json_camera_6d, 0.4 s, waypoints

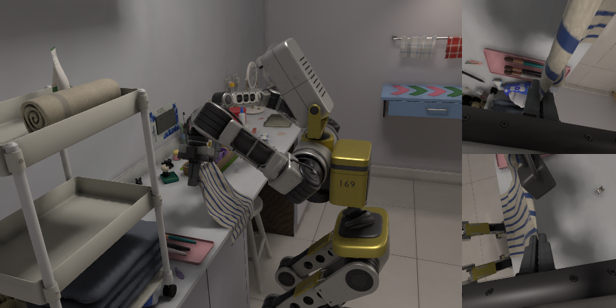R -59 6 1474, -13 99 -8, -93 -9 36, 2. L -127 94 1315, -12 99 -8, 93 9 -37, 2. Base. Camera 1492, -6 -93 -37
{"right": {"position": [-0.059, 0.006, 1.474], "rotation": [-0.351, -0.123, -0.928, -0.928, -0.087, 0.362], "gripper": 0.002}, "left": {"position": [-0.127, 0.094, 1.315], "rotation": [0.356, 0.120, 0.927, 0.926, 0.087, -0.367], "gripper": 0.002}, "base": [0.000, 0.000, 0.000]}

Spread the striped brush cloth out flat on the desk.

{"right": {"position": [-0.091, 0.033, 1.500], "rotation": [-0.357, -0.118, -0.927, -0.925, -0.093, 0.368], "gripper": 0.000}, "left": {"position": [-0.159, 0.118, 1.340], "rotation": [0.355, 0.110, 0.928, 0.926, 0.097, -0.365], "gripper": 0.000}, "base": [0.000, 0.000, 0.000]}
